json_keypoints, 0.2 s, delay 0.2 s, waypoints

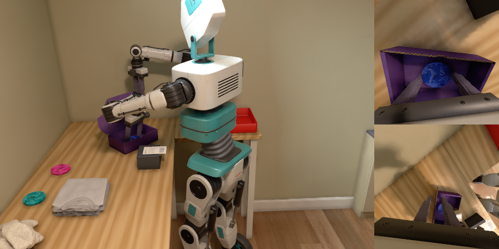R 573 -65 238, 0 0 -100, -99 10 0, 34. L 512 77 28, 21 3 -98, -15 99 0, 92. Base. Camera -810 1212 873, 58 -71 -41, -79 -62 -4
{"right": {"points": [573.8, -64.6, 358.3, 600.5, -67.6, 238.2, 546.3, -61.9, 238.4]}, "left": {"points": [486.8, 72.4, 145.0, 503.1, 131.9, 27.8, 520.3, 21.3, 27.5]}, "base": [0.0, 0.0, 0.000]}

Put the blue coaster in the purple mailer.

{"right": {"points": [573.4, -64.1, 358.5, 600.1, -67.1, 238.4, 545.9, -61.4, 238.6]}, "left": {"points": [486.4, 72.1, 137.7, 501.4, 141.3, 20.5, 521.7, 10.9, 20.4]}, "base": [-0.4, -0.1, 0.000]}
